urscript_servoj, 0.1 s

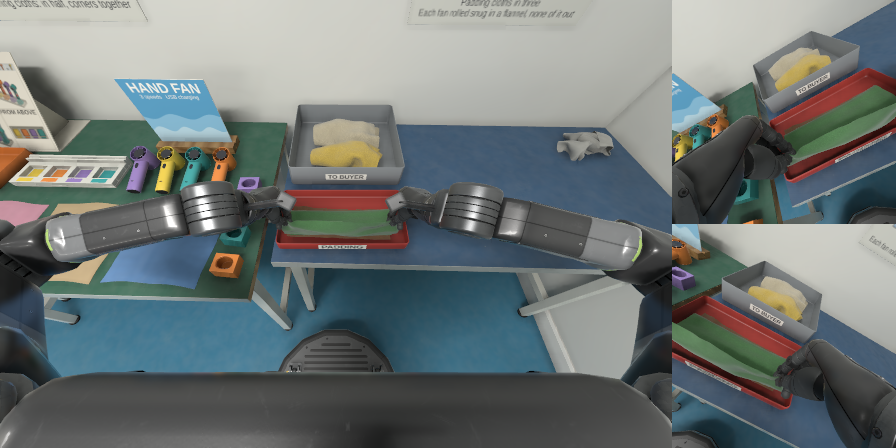R joints 59 55 -72 136 -143 78 -97, 384 -138 910, -1 21 -98, 100 -1 -1, 0, tips 17 50 124, 24 56 127, 5 35 117, -10 42 56, -22 42 51. L joints 62 53 -75 135 37 -79 85, 386 123 908, -1 -21 -98, -100 0 1, 0, tips 17 -49 122, 26 -53 126, 5 -36 118, -10 -43 56, -22 -42 51. Torso joints 297. Base. Head 0 55. Camera 80 0 1374, 54 0 -84, 0 -100 0
servoj([1.0379, 0.9659, -1.2585, 2.3764, -2.4990, 1.3612, -1.6902]) # right
rq_move(255) # right
set_thumb([0.017, 0.050, 0.124]) # right
set_index([0.024, 0.056, 0.127]) # right
set_middle([0.005, 0.035, 0.117]) # right
set_ring([-0.010, 0.042, 0.056]) # right
set_little([-0.022, 0.042, 0.051]) # right
servoj([1.0828, 0.9165, -1.3080, 2.3586, 0.6412, -1.3779, 1.4800]) # left
rq_move(255) # left
set_thumb([0.017, -0.049, 0.122]) # left
set_index([0.026, -0.053, 0.126]) # left
set_middle([0.005, -0.036, 0.118]) # left
set_ring([-0.010, -0.043, 0.056]) # left
set_little([-0.022, -0.042, 0.051]) # left
set_torso([0.297])
set_base([0.000, 0.000, 0.0000])
set_head([0.0009, 0.9599])

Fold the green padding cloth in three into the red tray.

servoj([1.0651, 0.9386, -1.2484, 2.2906, -2.4187, 1.3423, -1.7427]) # right
rq_move(254) # right
set_thumb([0.020, 0.086, 0.101]) # right
set_index([0.018, 0.031, 0.115]) # right
set_middle([0.004, 0.033, 0.115]) # right
set_ring([-0.011, 0.042, 0.056]) # right
set_little([-0.021, 0.041, 0.051]) # right
servoj([1.1072, 0.8920, -1.2924, 2.2737, 0.7240, -1.3565, 1.4259]) # left
set_thumb([0.021, -0.080, 0.103]) # left
set_index([0.017, -0.030, 0.116]) # left
set_middle([0.004, -0.031, 0.115]) # left
set_little([-0.021, -0.042, 0.051]) # left
set_base([0.000, 0.000, -0.0001])
set_head([0.0006, 0.9571])
